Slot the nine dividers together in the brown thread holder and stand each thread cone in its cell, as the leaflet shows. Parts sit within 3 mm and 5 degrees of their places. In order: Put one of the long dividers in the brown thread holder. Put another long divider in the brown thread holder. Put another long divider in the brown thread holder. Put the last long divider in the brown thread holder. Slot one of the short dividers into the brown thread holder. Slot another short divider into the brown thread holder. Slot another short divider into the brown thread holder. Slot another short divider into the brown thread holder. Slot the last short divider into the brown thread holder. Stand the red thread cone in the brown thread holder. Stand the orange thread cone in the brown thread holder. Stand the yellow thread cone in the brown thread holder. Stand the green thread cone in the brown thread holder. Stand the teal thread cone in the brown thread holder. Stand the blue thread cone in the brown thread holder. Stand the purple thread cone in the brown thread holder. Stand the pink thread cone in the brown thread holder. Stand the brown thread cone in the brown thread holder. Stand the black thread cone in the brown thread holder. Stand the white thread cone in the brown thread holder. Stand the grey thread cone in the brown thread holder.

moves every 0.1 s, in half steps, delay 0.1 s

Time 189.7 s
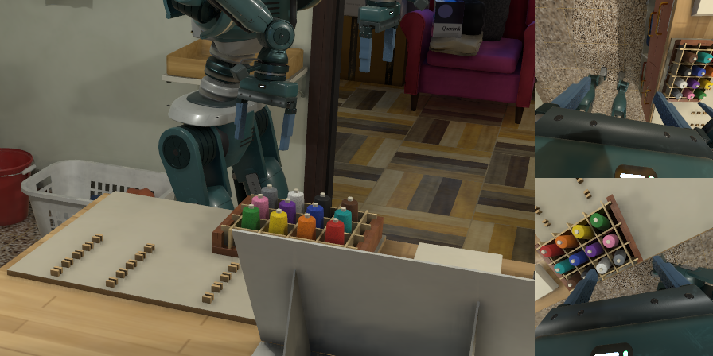C522 R506648667490598485416500554106e455545665 L566618716500600500449499414110e591568787

hold
hold
hold
hold
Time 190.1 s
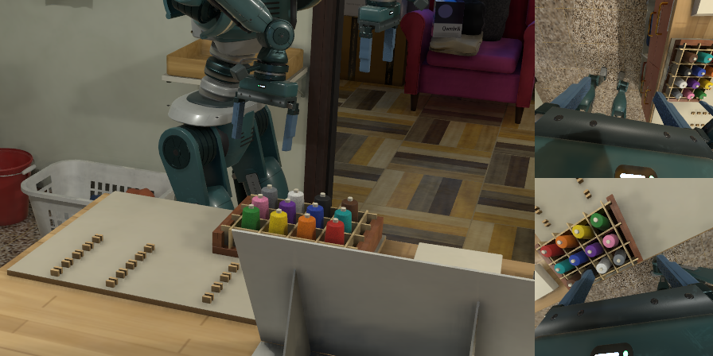C522 R506648667491598485416500554110e455545665 L566618716500600500449499414110e591568787

hold
hold
hold
hold
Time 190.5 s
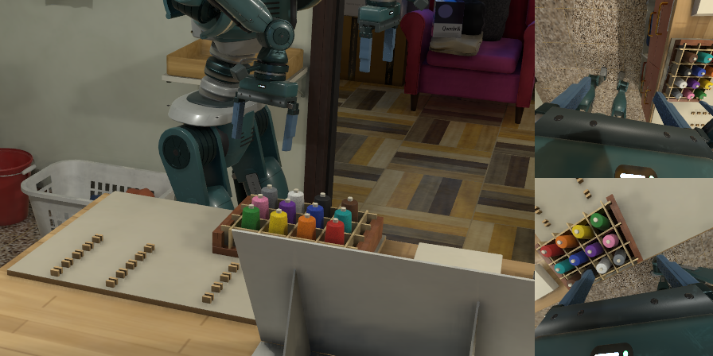C522 R506648667491598485416500554110e455545665 L566618716500600500449500414110e591568787

done
